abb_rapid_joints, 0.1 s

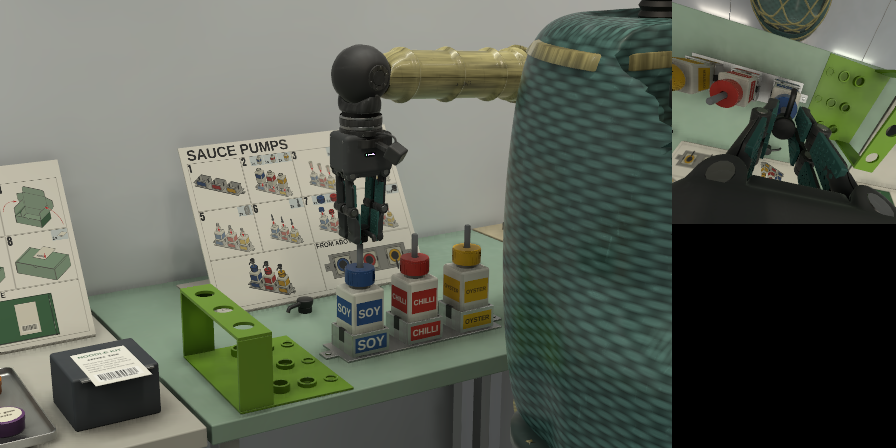R joints 90 22 96 120 93 95 100, 533 96 199, 1 0 -100, 3 100 0, 24. Torso joints 652. Camera -858 918 660, 84 -47 -27, -49 -87 -1
MoveAbsJ [90.1,21.8,96.2,120.3,92.7,95.5,100.3], vmax, fine, tool0;
g_MoveTo 24.4;
Set_torso [651.6];

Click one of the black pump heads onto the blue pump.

MoveAbsJ [89.9,21.9,96.0,120.3,92.4,95.3,100.3], vmax, fine, tool0;
g_MoveTo 0.4;
